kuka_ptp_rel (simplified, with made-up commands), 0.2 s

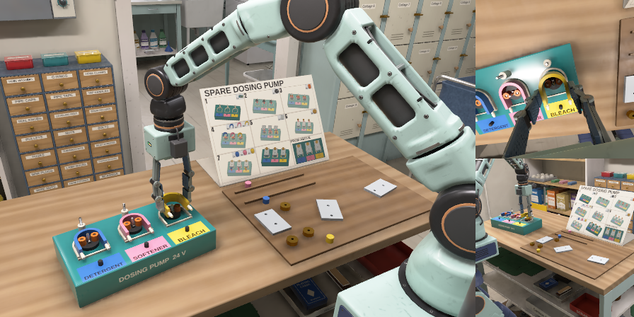R joints -26 43 3 81 -2 56 22, 543 269 118, -1 0 -100, 13 -99 0, 57. Torso joints 344. Base. Camera -208 512 635, 78 -43 -46, -47 -88 3

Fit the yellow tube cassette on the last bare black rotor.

PTP_REL {A1 -0.02, A2 0.70, A3 -0.03, A4 0.22, A5 -0.03, A6 -0.92, A7 0.03}
GRIP(47.0)
